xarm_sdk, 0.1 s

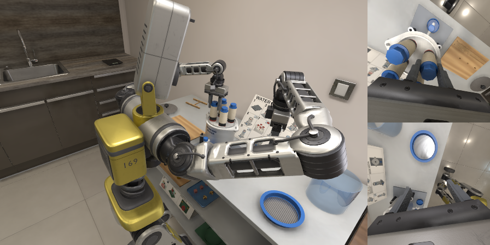R 398 -255 353, 0 0 -100, -87 -50 0, 88. L 478 137 284, 1 -1 -100, -36 93 -1, 39. Base. Camera -202 -550 767, 49 70 -53, 83 -56 3
right.set_servo_cartesian([397.8, -254.6, 352.8, -179.9, -0.1, -60.2])
right.set_gripper_position(678)
left.set_servo_cartesian([478.1, 136.7, 284.1, -179.6, 0.3, -159.0])
left.set_gripper_position(302)
base.move(0.0, 0.0, 0.0)

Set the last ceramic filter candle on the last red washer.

right.set_servo_cartesian([397.7, -254.6, 352.9, -179.9, -0.1, -60.2])
left.set_servo_cartesian([477.2, 137.0, 283.0, -179.1, 0.2, -186.5])
left.set_gripper_position(8)
base.move(-0.1, 0.0, 0.0)
